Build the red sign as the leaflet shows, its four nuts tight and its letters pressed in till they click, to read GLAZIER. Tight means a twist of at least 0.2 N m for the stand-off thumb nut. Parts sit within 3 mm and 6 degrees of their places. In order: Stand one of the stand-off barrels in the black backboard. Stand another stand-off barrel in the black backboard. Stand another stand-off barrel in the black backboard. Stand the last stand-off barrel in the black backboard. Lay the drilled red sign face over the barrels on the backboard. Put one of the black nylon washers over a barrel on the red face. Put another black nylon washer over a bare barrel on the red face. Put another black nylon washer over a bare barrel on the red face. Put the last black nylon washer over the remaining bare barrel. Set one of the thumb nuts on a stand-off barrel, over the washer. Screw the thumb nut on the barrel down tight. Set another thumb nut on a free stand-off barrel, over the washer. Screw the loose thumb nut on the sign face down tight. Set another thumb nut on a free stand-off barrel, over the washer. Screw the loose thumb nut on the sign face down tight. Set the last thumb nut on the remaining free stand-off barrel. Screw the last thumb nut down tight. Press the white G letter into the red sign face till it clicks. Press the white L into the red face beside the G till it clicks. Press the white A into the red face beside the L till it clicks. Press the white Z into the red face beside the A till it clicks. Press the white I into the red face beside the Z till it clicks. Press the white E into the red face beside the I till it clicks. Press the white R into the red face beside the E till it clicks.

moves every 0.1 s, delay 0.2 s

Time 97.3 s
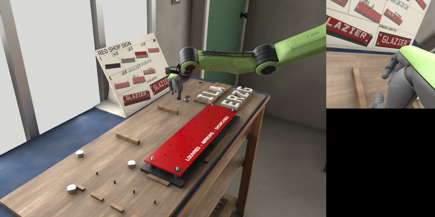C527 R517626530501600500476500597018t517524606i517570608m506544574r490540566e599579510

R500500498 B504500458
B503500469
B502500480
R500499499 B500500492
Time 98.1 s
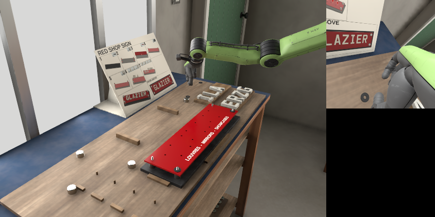C527 R532626560500600500493500600018t517524606i517570608m506544574r490540566e608579524

hold
hold
B502500496
B508500482
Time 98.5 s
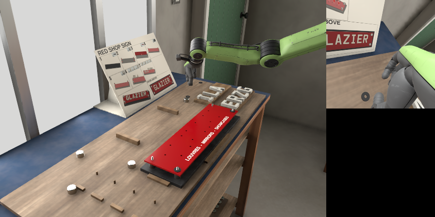C527 R532626559500600500493500600018t517524606i517570608m506544574r490540566e608579524

B517499465
R499501501 B522499455
B521499458
B514500470
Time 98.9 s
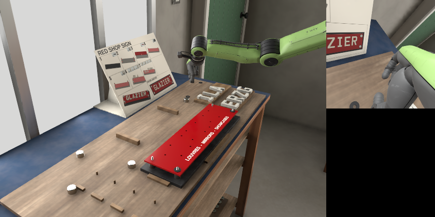C527 R537626572500600500502500600018t517524606i517570608m506544574r490540566e609579529

hold
R502498498
hold
hold
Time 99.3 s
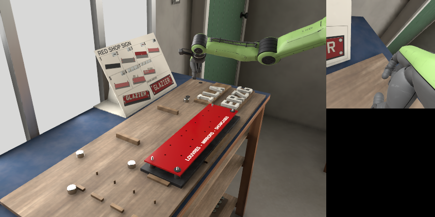C527 R540626579500600500508500600018t517524606i517570608m506544574r490540566e610579533

hold
hold
hold
R495501486500494500500
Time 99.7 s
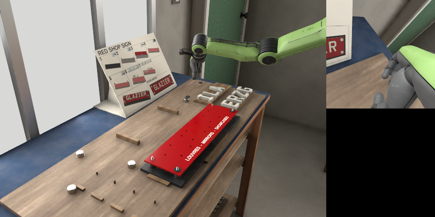C527 R540626578500600500507500600018t517524606i517570608m506544574r490540566e610579533

R489504473500488500500
R488505469500487500500
R489504471500487500500
R489504473500486500500
